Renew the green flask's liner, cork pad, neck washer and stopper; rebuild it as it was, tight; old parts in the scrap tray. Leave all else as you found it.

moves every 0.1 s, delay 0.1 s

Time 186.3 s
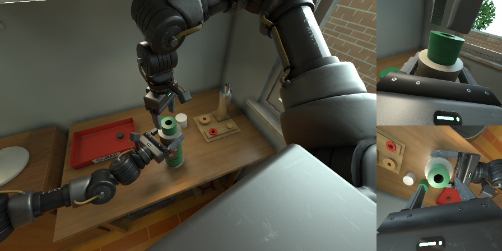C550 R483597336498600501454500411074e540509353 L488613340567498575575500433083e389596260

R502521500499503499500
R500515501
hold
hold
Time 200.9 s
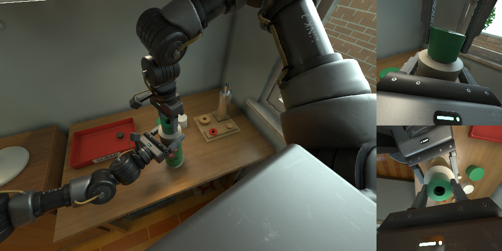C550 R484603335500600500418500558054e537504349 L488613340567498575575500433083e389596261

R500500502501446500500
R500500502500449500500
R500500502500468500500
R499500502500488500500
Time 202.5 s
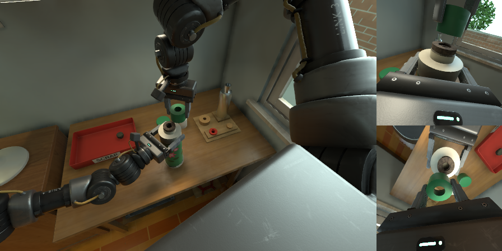C550 R495596344499600500407499536054e553502350 L488613340567498575575500433083e389596261

R521543529500524500500e518542522
R517547528500522500500e514548521
R513550526500520500500
R510552524500520500500
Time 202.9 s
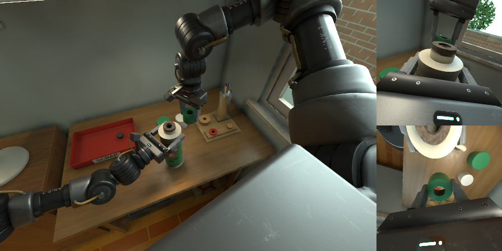C550 R503615356500600500424500565054e559521359 L488613340567498575575500433083e389596260

R506553522501519500500
R504553520501518500500
R502554519501519500500e498547509
R500553518500520500500e497546507
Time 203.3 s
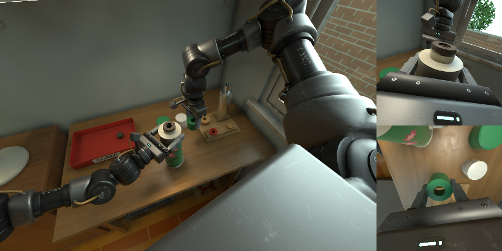C550 R507637365500600500445500584054e558538363 L488613340567498575575500433083e389596260

R500550515500522500500e493540504
R498542512501522501500e493530502
R497530507501516501500
R498520503500508501500
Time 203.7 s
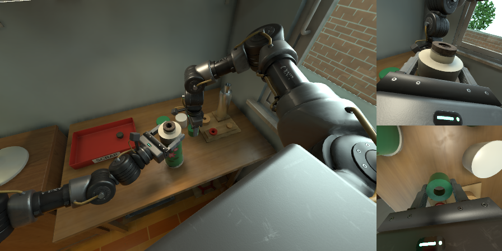C550 R507656370500600500474500596054e556552364 L488613340567498575575500433083e389596260

R499512501500502500500
R499508500
R499506501
R500505501
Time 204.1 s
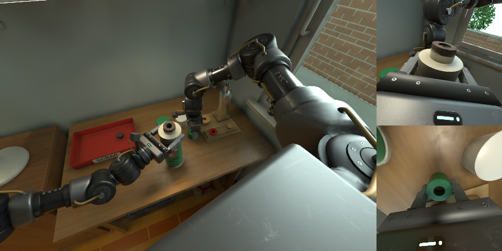C550 R506661370500600500477500597054e555555364 L488613340567498575575500433083e389596260

hold
R500502500
hold
hold
R500501501
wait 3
R500501501500500500516
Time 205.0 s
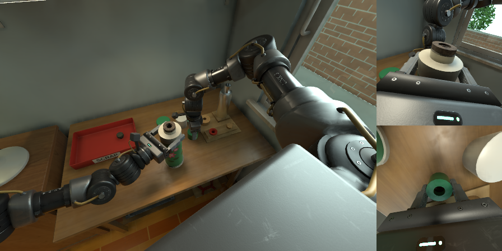C550 R506662371500600500477500597054e555555364 L488613340567498575575500433083e389596260

hold
hold
hold
R499497500
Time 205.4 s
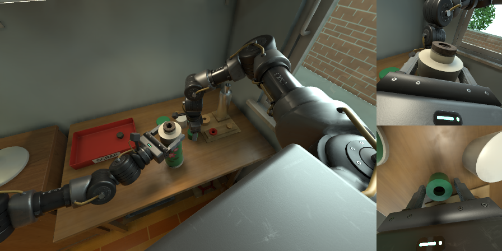C550 R506662371500600500477500597070e555555364 L488613340567498575575500433083e389596260

R500489500
R500477500500503500500
R499464499500509500500
R499455497500515500492
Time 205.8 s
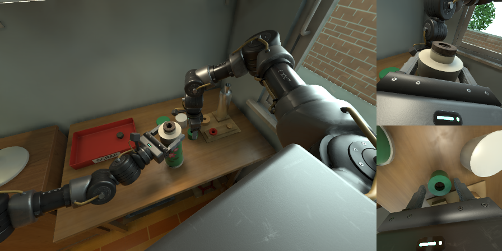C550 R506652370500600501483499598070e557550364 L488613340567498575575500433083e389596260

R499451494500519500500
R498449491499521500500
R497448489499521500500e504467495
R496450486499521499500e501464494
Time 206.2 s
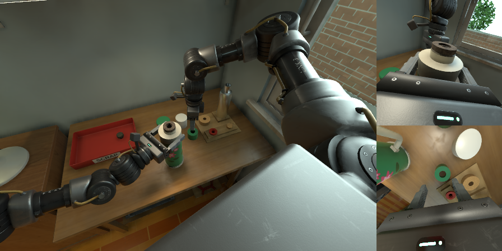C550 R505631366499600500512500599062e561537363 L488613340567498575575500433083e389596260

R494450483500522499500e497460492
R491452480500523500500e495459490
R489454477499525500500e492457487
R486458474499527500500e488463487
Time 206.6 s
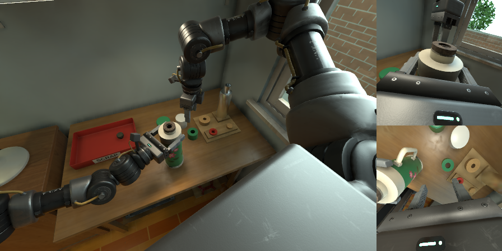C550 R502610358500600501544499590062e560520358 L488613340567498575575500433083e389596260

R481462471499530500500e484469488
R477471469499532500500e477470487
R474482469499534499500e471477489
R473493472499535499500e469489494
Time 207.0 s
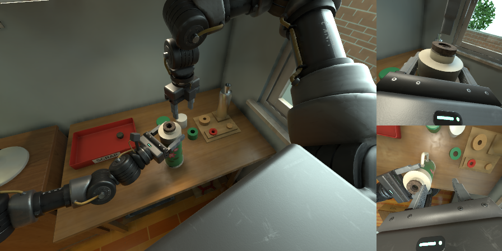C550 R494597345500600501579500561062e551508353 L488613340567498575575500433083e389596260

R474504477500536500500e470500498
R479511482500535500500e474506501
R486513489499529500500e482509502
R492513495499522501500e490509503
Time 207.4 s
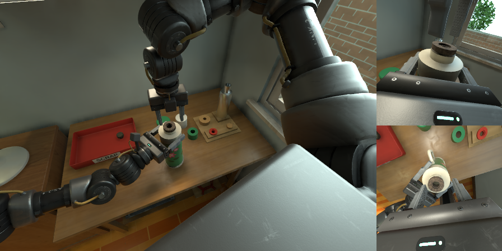C550 R485600336501600500598499518062e540509353 L489613340567498575575500433083e389596260

R497514498500513501500
R499513500500506500500
hold
hold
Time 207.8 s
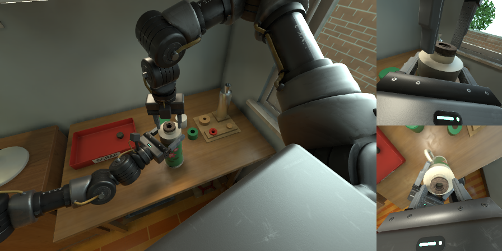C550 R484605335501600500600499505062e538512354 L488613340567498575575500433083e389596260

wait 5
R500501501
R500501501500500500473
hold
hold
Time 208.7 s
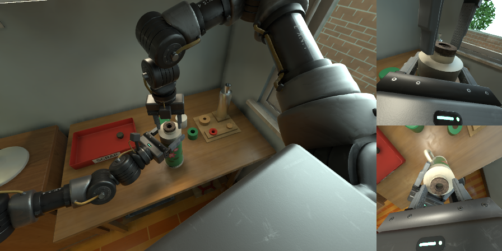C550 R484605336500600500600500506054e538512354 L488613340567498575575500433083e389596260

hold
hold
hold
R500499501500500500494
R500493501
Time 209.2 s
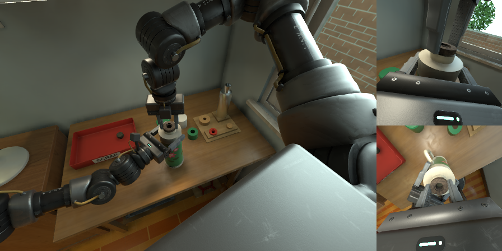C550 R484605335500600500600500506040e538512354 L488613340567498575575500433083e389596260

R498486501500502501500
R494486502500508501500 L500505500
R489492505501514502500 L500502500499500501519
R476499510502518503500 L499501500
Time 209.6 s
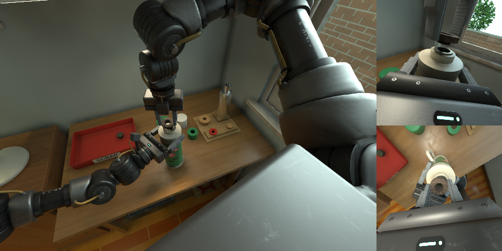C550 R482600336499600501600501495040e538510352 L488613340567499575575500433087e389596260

R464503515502521504500 L499500500499500501500
R456509518502522504500
R452516521502522504500
R452522523502520504500e461518495 L500500500
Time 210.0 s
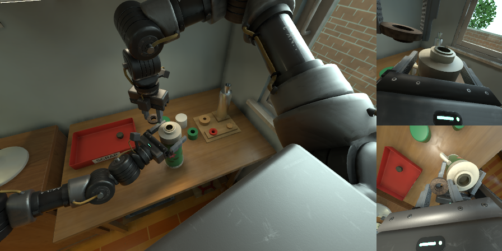C550 R465603343495600504593507465040e526515351 L488613340567500575575500433102e389595260

R453526525501518504500 L499500499
R456530525501516504500 L494500494
R459533525501516504500 L488501487
R461536525501516504500 L485504483
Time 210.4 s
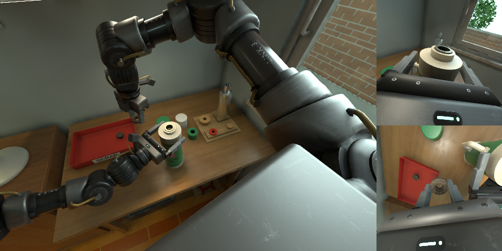C550 R446615353491599507581511443040e510525348 L486613337567500575575500433102e386595258

R463538524501516504500 L484509482
R466540524501515504500 L488518487
R468542525501516505500 L493526492
R471544525501518505500 L498533497e506516493
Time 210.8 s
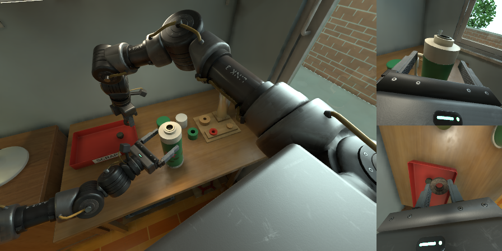C550 R431631363488599509565515426040e497542344 L481620332567500575575500433102e383599251

R475544523500519506500 L501535500e510517496
R480538518500519506500 L504528504e513515500
R487532513500518505500 L508519507
R493531507501512504500 L513509513
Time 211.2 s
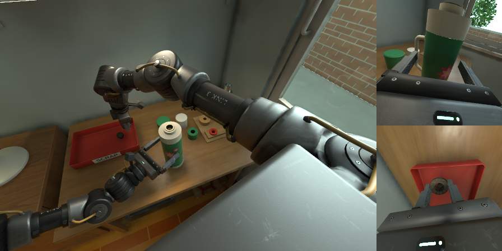C550 R423647371483598512541518411040e487559335 L482632333567500574574500433102e388605251

R498534503501506502500 L516503517
R500529501 L515501516
R500521500 L511500512500500500460
R500513500 L505499506500500500460
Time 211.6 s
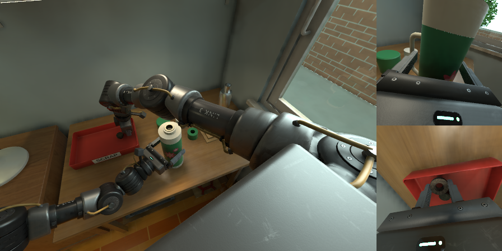C550 R422659371482597514536519409040e483569329 L488633339567500574574500433098e394607255

R500508499 L502499501500500500460
R500505499 L500500500500500500460
R500504500 L500500500500500500490
L500500500500500500490
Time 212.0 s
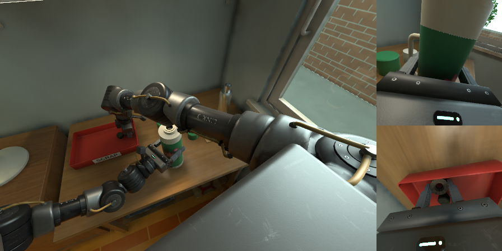C550 R422661371482597514536520409040e482572327 L488633340567500574574500433083e395607256

L500500500500500500490
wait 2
L500502500
L500503500
L500504500
hold
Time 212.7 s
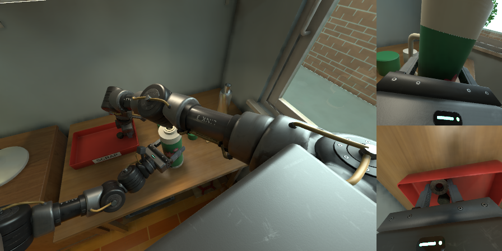C550 R422662371482597514536520409040e482573327 L488633340567500574574501433083e395607256

R500501501
hold
hold
R500500500500500500518
hold
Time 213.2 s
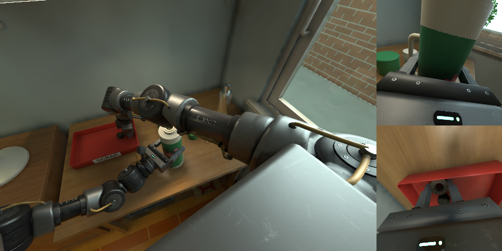C550 R422662371482597514536520409040e482573327 L488633340567500574574501433083e395607256

R500500501
hold
R500499500
R502492499
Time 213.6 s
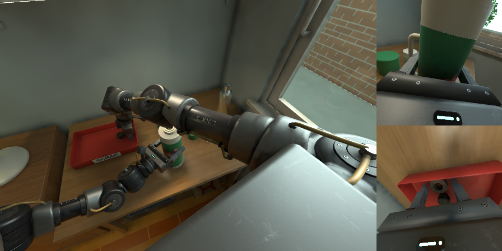C550 R422662371482597514536520409058e482573327 L488633340567500574574500433083e395607256

R504482498499500500540
R505473497499502500540
R507471495498505500530
R512471490496510499500e519472520
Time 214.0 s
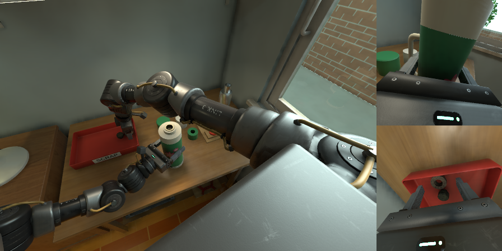C550 R423654370483598514534519408094e488563337 L488633340567500574574501433083e395607256

R518471486495515499500
R524468482495517499500
R530464479495516498500
R533463477495514498500e533470522
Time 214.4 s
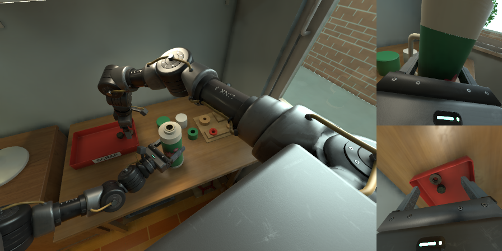C550 R432640364486598511515513402102e500552347 L489633340567500574574500433083e395607256

R535465477495513498500e530461516
R537467477496513498500e531459513
R538469477496512498500e529461509
R540470477496512498500e530463507
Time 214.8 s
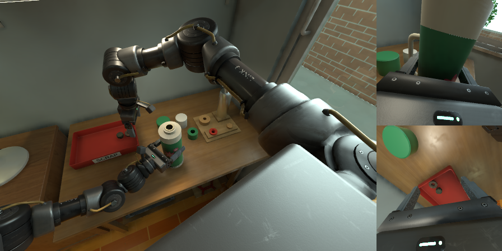C550 R446625355490599509496508400102e513536353 L488633340567500574574500433083e395607256

R541471477496512498500e530464504
R542473477496512497500e532469504
R543474478496512497500e530468500
R544476478496513497500e532471500
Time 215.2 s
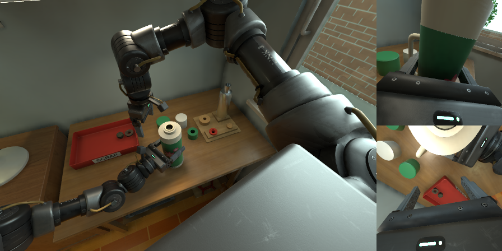C550 R463613345493600506479504402102e526522354 L488633340567500574574500433083e395607256

R543479479496514497500e531478500
R537484483496515497500
R530489487496515496500
R519498491496512497500
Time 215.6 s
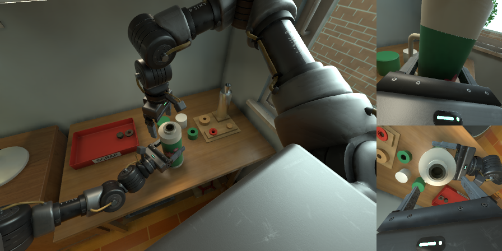C550 R480605337497600503460501408102e537515355 L488633340567500574574501433083e395607256

R510507495497509498500
R504518498
R501526500499502499500
R500525501
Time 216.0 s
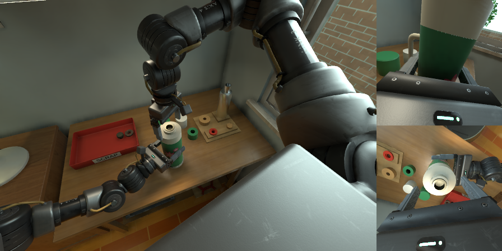C550 R484609335499600500451500413102e538520357 L488633340567500574574501433083e395607256

R500519501
R500510500
hold
hold
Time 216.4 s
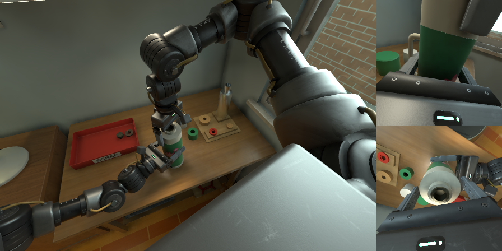C550 R484615335500600500450500413102e536524358 L488633340567500574574500433083e395607256

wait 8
R500500499
R500500499500500500460
R500500500500500500460
R500500501500500500460
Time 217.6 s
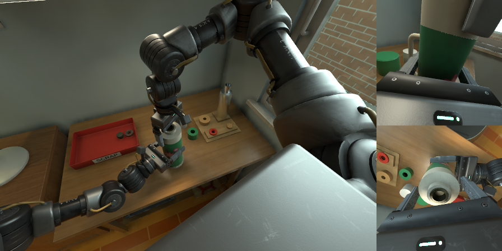C550 R484615335500600500450500413102e536523358 L488633340567500574574500433083e395607256

hold
hold
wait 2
R500500500500500500460
R500500500500500500490
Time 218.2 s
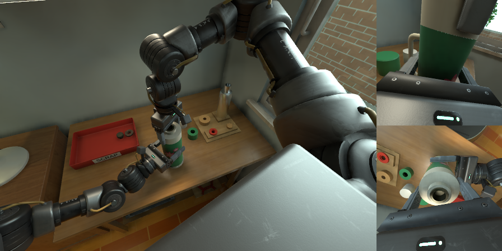C550 R484615335500600500450500413083e536523358 L488633340567500574574500433083e395607256

R500500500500500500490
R500500500500496500490
R500500500500477500500e498495498
R500500500500455500500
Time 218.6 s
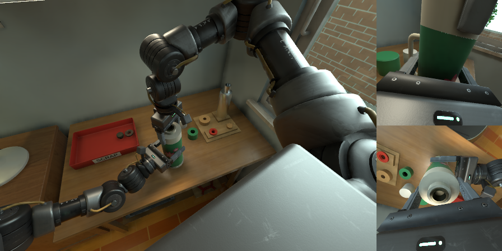C550 R484615335500600500461500408083e536523357 L488633340567500574574501433083e395607256

R500500500500444500500
R500500500500442500500
R500500500500442500500e498494497
R500500500500442500500
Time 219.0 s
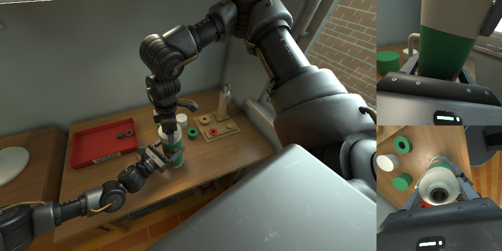C550 R484615335500600500541500409083e536521357 L488633340567500574574501433083e395607256

R500500500500443500500
R500500501500443500500 L500504500499500500500
R500500501500443500500e499494498
R500500500500443500500
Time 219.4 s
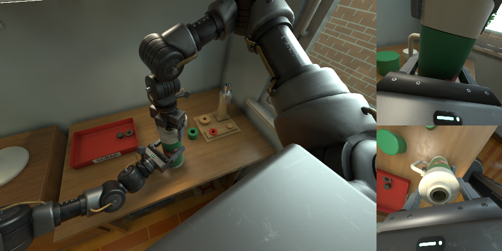C550 R484615335500600500595499468083e535519356 L488633340567500574574500433083e395607256

R500500500500443500500
R500500501500443501500e501495498
R500500501500443501500
R499500500500443500500
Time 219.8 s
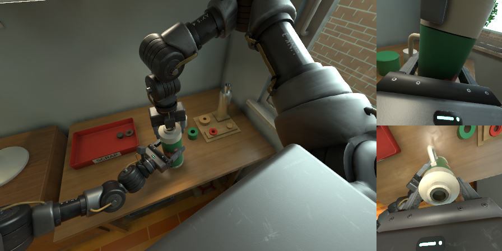C550 R484615335500600500587500549083e535517355 L488633340567500574574501433083e395607256

R499500500500443500500
R500500500500443501500e500495498
R500500500500443501500
R499500500500443500500
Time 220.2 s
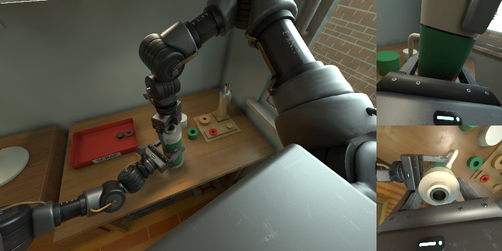C550 R484615335500600500523499597083e534516354 L488633340567500574574501433083e395607256

R499500500500443500500e500496498
R500500500499442500500
R500500500499443500500
R500500500500442500500e499495498
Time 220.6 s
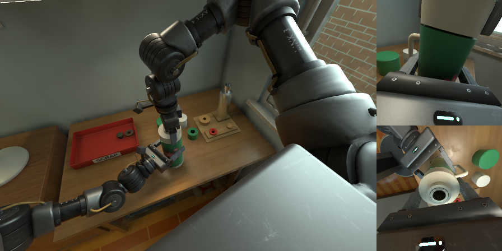C550 R484615335500600500444500583083e534514354 L488633340567500574574500433083e395607256

R500500500500443500500
R500500500500443500500
R500500500500442500500e498495497
R500500500500446500510
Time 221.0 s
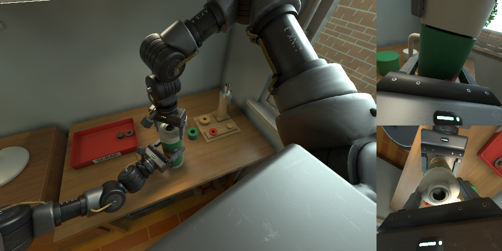C550 R484615335500600500401500514083e534512353 L488633340567500574574501433083e395607256

R500500500500466500509
hold
R500500501500498500500
R500500501500504500500
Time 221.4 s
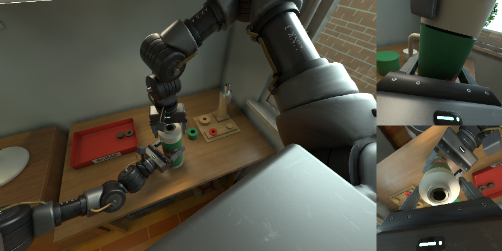C550 R484615335500600500401500484092e534512352 L488633340567500574574500433083e395607256

R500500501500523500500
R500501500500544500500e500502500
R500501500500555500500
R500500500500557500500
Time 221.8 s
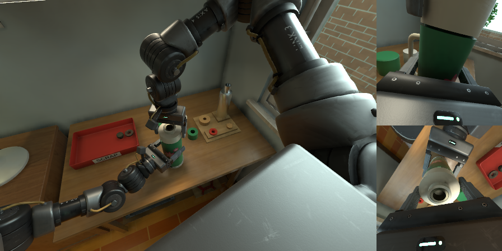C550 R484614335500600500406500535092e534512353 L488633340567500574574500433083e395607256

R500500501500558500500
R499500501500558500500e500503502
R500500501500557500500
R500500500500557500500
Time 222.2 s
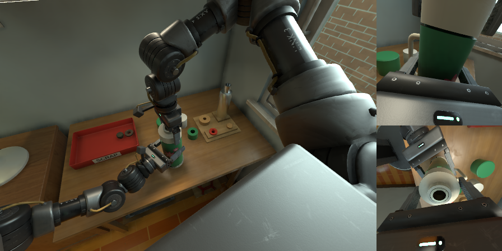C550 R484614335500600501464500593092e534514354 L488633340567500574574500433083e395607256

R500501500500557500500e501503502
R500501501500557500500
R500500501500556500500
R500500501500557500500e502503502
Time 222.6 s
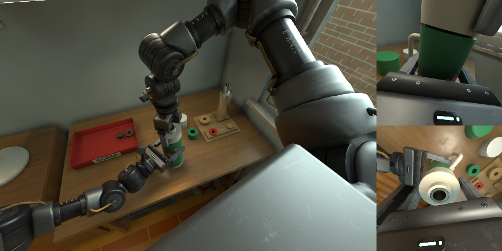C550 R484615335500600500543500590092e535516355 L488633340567500574574500433083e395607256

R500500500500558500500
R500500500500557500500
R500500500500558500500e502503502
R500500501500558500500
